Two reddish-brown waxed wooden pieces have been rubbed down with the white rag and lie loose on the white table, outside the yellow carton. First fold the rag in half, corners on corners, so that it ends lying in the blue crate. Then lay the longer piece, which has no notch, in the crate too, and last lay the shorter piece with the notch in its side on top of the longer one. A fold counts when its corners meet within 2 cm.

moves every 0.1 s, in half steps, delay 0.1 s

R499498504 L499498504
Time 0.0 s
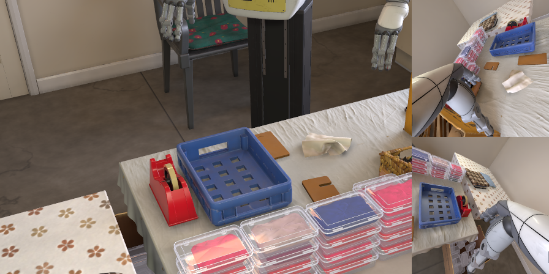C532 R476667664500600500456500410103t509490633i525612635m507613635r489613631e418631740 L612691646500600500544500590104t509510633i525388635m506387635r489387631e681681724

R516506499t501503501i500497501m500496500r500496500 L488506496500502502500t501496501i500504501m500504500r500504500
R544518491498496498500t501507501i500493501m500493500r500493500 L470518487501508504500t501493501i500507501m500507500r500507500
R570532483496494497500t502510500i500490500m500490500r500490500 L449532476501512504500t502490500i500510500m500510500r500510500
R584540479496494497500t502510500i500490499m500489500r500490500 L434544467503516507500t502490500i500510500m500511500r500510500
R590540480497494495500t501509499i500491499m500489500r500489500 L425550464503518509500t502490500i500510500m500511500r500511500
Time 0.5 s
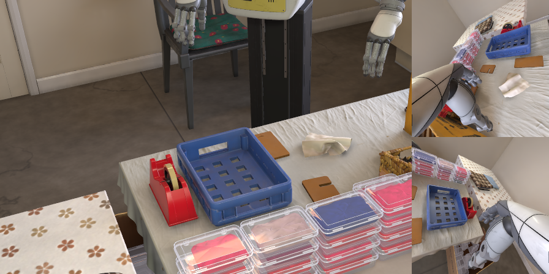C532 R489673661501600499459500409084t510501634i525601635m506602635r489602631e425633732 L603698641497600502551499586084t510499634i525399636m506398635r489397631e678680718

R592538480497492495500t501509500i500491500m500489500r500489500 L423550463502518511500t502491500i500510500m500511500r500511500
R592540480495492495500t502510500i500490500m500490500r500489500 L430544469500516510500t502490500i500510500m500510500r500511500
R590540480495494495500t502510500i500490500m500489500r500490500 L441536474499514508500t502490500i500510500m500511500r500511500
R592540480495494495500t502511500i500490500m500489500r500490500e566534456 L460522484499510506500t502490500i500510500m500511500r500511500
R592540480496492497500t502510500i500490500m500489500r500489500 Lt502490500i500510500m500510500r500510500
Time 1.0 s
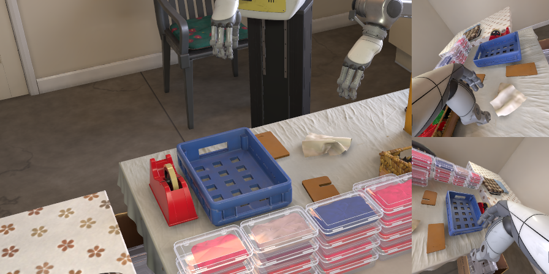C532 R513684654505600496465498406053t513516634i525586635m506585635r489585631e442639720 L587709633492600505562501579052t513484634i525415636m506416635r489415631e671683706

R590540480496492497500t502510500i500490500m500495500r500495500 L496500501t501492500i500505499m500505500r500505500
R592538480495494495500t500503500i500495500m500495500r500495500 Lt500498500i500504500m500503500r500503500
R592538480495494495500t500502500i500496500r500497500 Lt500502500i500501500m500501500
R591540478495492495500t500499500i500501500m500499500 Lt500496499i500505499m500502499
R591540478495492495500t500507499i500496499m500499499 Lt500499500i500501500m500501500
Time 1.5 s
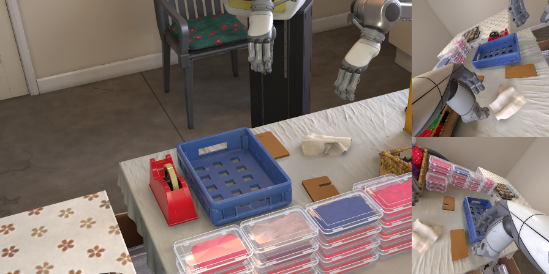C532 R538695648508600495471497404037t514523634i525576635m506576635r489577631e461645712 L586709633491599505562502578040t514478634i525423635m506422635r489421631e671684706

R591540478495494495500t500500501i500499500m500499500e578536482 Lt500497500i500502500
R590540480495494495500t500500501i500500501m500499500e584538483 Lt500493499i500504500m500503500
R590540480495494495500t500507499i500496500m500497500e585534487 Lt500500501i500499500m501500500
R584536481495494495500t500501500i500501500m500500501e582520491 Lt500502500m500499500
R576532482494494497500i500501500m500501500e577496500
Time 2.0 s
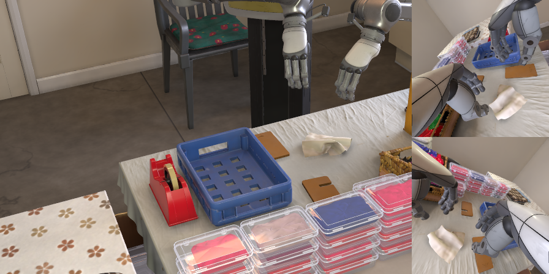C532 R564707642512599492476495403030t515528634i525574635m506575636r489577631e482652708 L587709633491599505562502578037t514476634i525423635m507423635r489421631e671684706

R553522488494496497500m500501500e557490501
R523508496496498497500e526492500 Le498508500
hold
hold
hold
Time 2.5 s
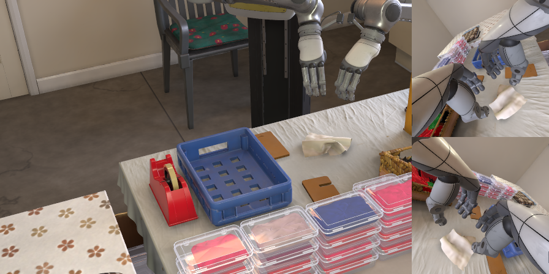C532 R568709640513599491478494403033t514526634i525576636m506576635r489577631e489650708 L586709633491599505562502578038t514477634i525422635m506422635r489421631e671685706

hold
R499496504
L499496504
R497496504
L499496504
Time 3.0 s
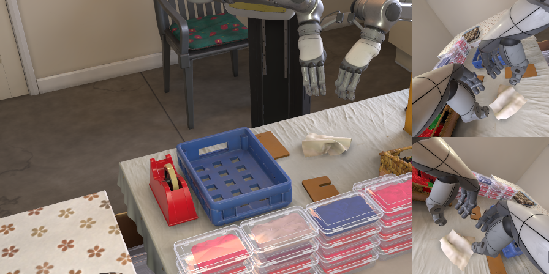C532 R568709640513599491478494403033t514526634i525576636m506576635r489577631e489650708 L587709633491599505562502578038t514477634i525422635m506422635r489421631e671685706

R499496504
hold
R499498504 L499500504
R499508504e504514501 L499508504e498514500
R499522504e504528501 L499520504e498528498
R500536502e504542501 L500536502e498542498
R498548502e504550501 L500548502e498548500
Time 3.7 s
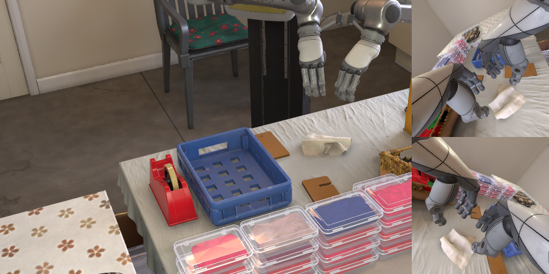C532 R569714640513599491478494403033t514526634i525576636m506576635r489577631e489655708 L587713634491599505562502578038t514477634i525422635m506422635r489421631e671690706

R498554502e504552501 L498554502e498552502
R499548504e504550501 L497548504e498548500
R499542504e504548501 L500542502e498546500
R499534504e504542501 L500534502e500540500
R500534502e504540501 L500534502e500538498
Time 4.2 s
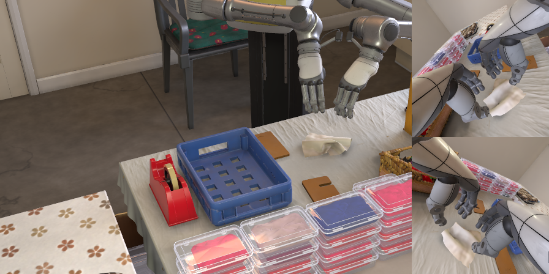C532 R568725640513599491478494403033t514526634i525576636m506576635r489577631e489667708 L587725633491599505562502578038t514477634i525422635m506422635r489421631e671701707

R498536502e504544501 L499536504e500542498
R498542502e504548501 L499542504e498548500
R500538502e504544501 L500538502e498544500
R499526504e504536501 L500526502e499534496
R499510504 Le501520496
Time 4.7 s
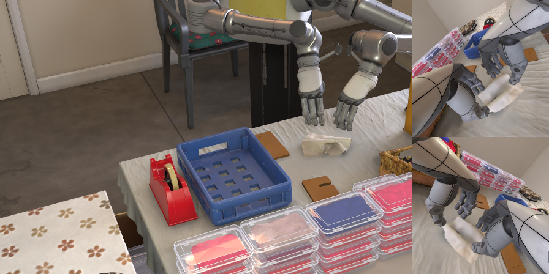C532 R569736640513599491478494403033t514526634i525576636m506576635r489577631e489677708 L587736633491599505562502578038t514477634i525422635m506422635r489421631e671712707

hold
hold
hold
hold
R498520502e506502501 L498520502
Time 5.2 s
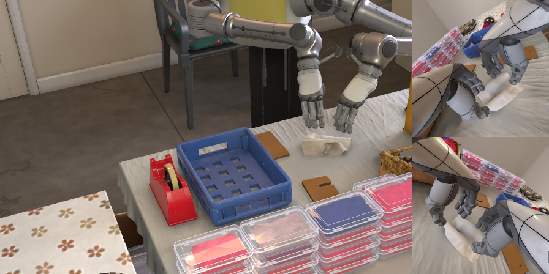C532 R569736640513599491478494403033t514526634i525576636m506576635r489577631e489677708 L587736633491599505562502578038t514477634i525422635m506422635r489421631e671712706

R498540500e514500500 L498540502
R498546498e516502501 L500546502
R498538500e516498501 L502540502
R498530502 L500532502
R497524504 L498526502
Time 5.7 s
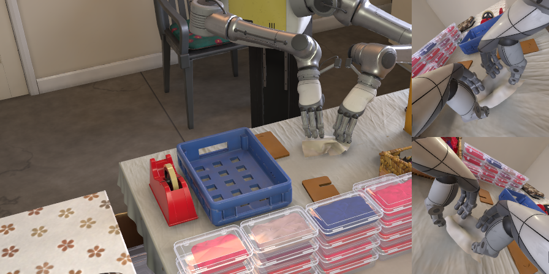C532 R568746640513599491478494403033t514526634i525576636m506576635r489577631e491677709 L587746633491599505562502578038t514477634i525422635m506422635r489421631e670718708

R497524504 L498524502
R499522504 L499522504
R500514502 L499512504
hold
Lt500500501
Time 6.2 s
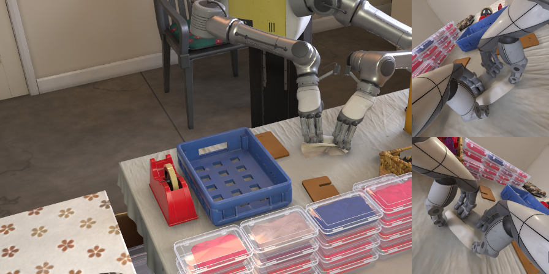C532 R568750640513599491478494403032t515527634i525576636m506576635r489577631e492679709 L586750633491599504562502578038t514476634i525422635m506422635r489421631e670721709

hold
Rt500501500i500497500m500498500r500498500 Li500502500r500502500
Rt501504500i500494500m500495500r500495500 Lt501496500i500505500m500504500r500505500
Ri500494500r500495500 Lt501495500
Ri500494500m500495500r500495500 Li500505500m500504500r500505500
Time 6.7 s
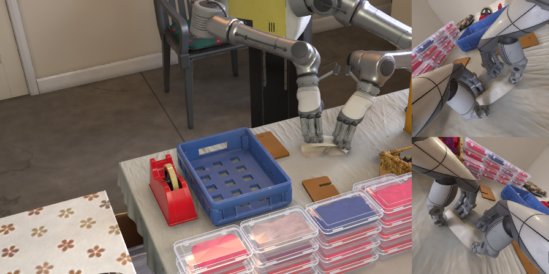C532 R568750640513599492478495403028t515527634i525572636m506572635r489573631e492679709 L586750633491599505562502578035t514476634i525426635m506423635r489425631e670721709

Ri500494500m500495500r500495500 Lt501495500i500505500m500504500r500505500
Rt501504500i500494500m500495500r500495500 Lt501494500i500505500m500504501r500505500
Ri500494500m500495500r500495500 Li500505500m500504501r500505500
Rt501505500i500494500m500495500r500495500 L500508500t501493500i500505500m500505500r500505500
Ri500494500m500495500r500495500 Lt501493500i500505500m500505500r500505500
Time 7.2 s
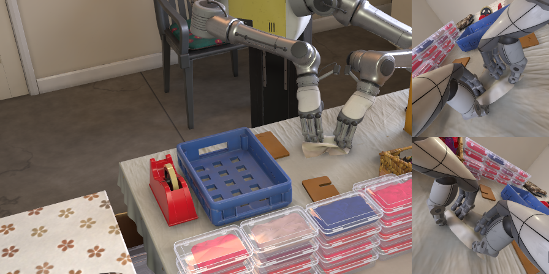C532 R568750640513599492478495403019t515528634i525562636m506564635r489565631e492679709 L586750633491599505562502578024t515471635i525434636m506429635r489433631e669721709

Rt501506500i500493500m500495500r500495500 Lt501493500i500505500m500505500r500505500
Rt501507500i500493499m500495500r500495500 Lt501492499i500506500m500505500r500505500
Rt501508500i500493498m500495500r500495500 Lt502491499i500506500m500505500r500505500
Rt501509500m500495500r500494500 Lt502490499i500506500m500505500r500505500
Rt502510499m500495499r500494500 Li500506499m500505500r500505500
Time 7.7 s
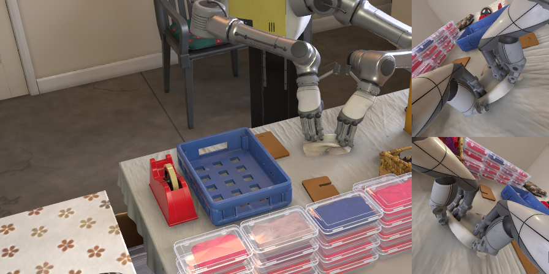C532 R568749640513599492478495403009t515529635i525552635m506557636r489558632e492679709 L587750633491599505562502578010t516465635i525442636m506436635r489440631e669720709

Rt502512499m500494500r500495500 Lt501494500i500506499m500504500r500505500
Rt502513499m500496500 Lt501495500i500505499m500504501r500505500
Rt502513499 Lt501494499m500504500r500505500
Rt502513498 L500508502t501493499m500504500
Rt502514498i500502501 Lt501492499m500505500
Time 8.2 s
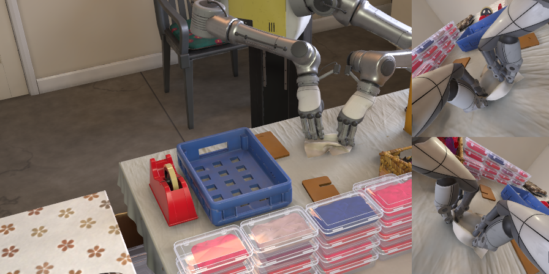C532 R568749640513599492478495403000t516535636i525551634m506551635r489552632e492679709 L586750633491599504562502578000t517460635i526447635m506443635r489448632e670721709

Rt502513498 Lt501494499
Rt502511497i499499500m500499499 Lt501497499m500504500
Rt502519493i498493497m500496498 Lt501490497i498505498m500501499
Rt503527490i497489496m499494497 Lt502482494i497509496m500502498
Rt504529489i497488495m499493497 Lt503474490i496513494m500504497
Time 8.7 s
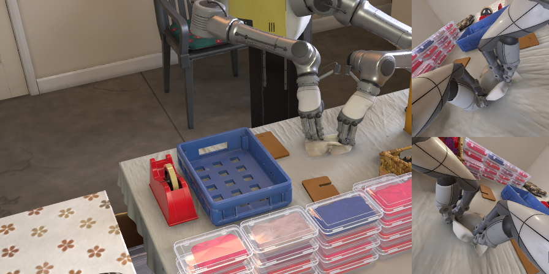C532 R568750640513599491478495403000t517540636i525553635m507551635r489552632e492679709 L587750633491599505562502578000t517459635i526447635m506446635r489449632e670720709

Rt503528489 Lt503473490i496514494
R498510500t503527489 Lt503474490
Rt503527489 Lt503475490
Rt503527489 Lt503475490
Rt503527489 Lt503475490
R498508500t503527489 L498506500t503475490
R496498497t503527489 L496494499t503475490
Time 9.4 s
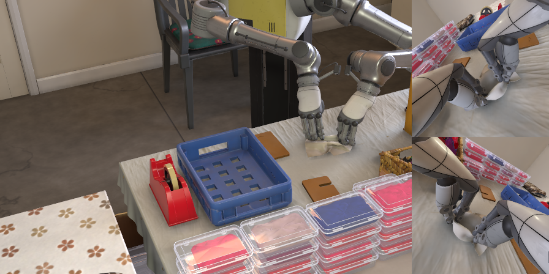C532 R568750640513599491478494403000t517541636i526552635m506551635r489552632e492679709 L587750633491599505562502578000t517457635i528447635m507445635r489449632e670720709

R495484495t503527489 L496482497t503475490
R495472495t503527489 L497470495t503475490
R496464499t503527489 L496462499t503475490
R496464501t502520493i497493497m500496498 L496462499t503475490
R496468499t502515495i498495498m500497498 L496468497t503475490
